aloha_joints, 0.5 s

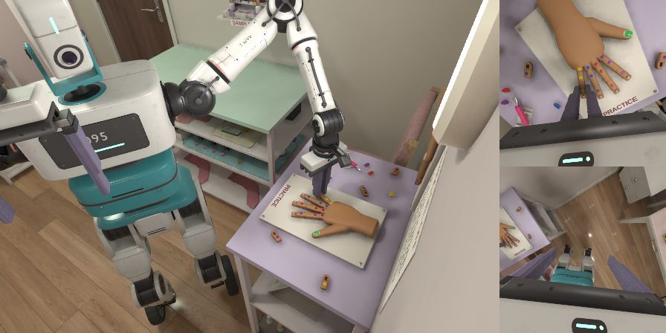R joints 151 9 -114 75 -30 99 -122, 372 -26 422, 0 0 -100, 0 -100 0, 128. L joints 18 123 -59 119 107 -45 12, 224 531 35, -1 0 -100, 22 -97 0, 15. Torso joints 378. Base. Camera 751 183 739, -70 18 -69, 32 94 -9
[0.312, 2.152, -1.036, 2.078, 1.861, -0.780, 0.217, 0.11, 2.635, 0.150, -1.983, 1.313, -0.526, 1.719, -2.131, 1.00, 0.378, 0.000, 0.000, 0.000]

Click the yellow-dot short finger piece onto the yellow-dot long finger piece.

[0.314, 2.157, -1.038, 2.082, 1.861, -0.777, 0.220, 0.23, 2.635, 0.150, -1.983, 1.313, -0.526, 1.720, -2.131, 1.00, 0.378, 0.000, 0.000, 0.000]
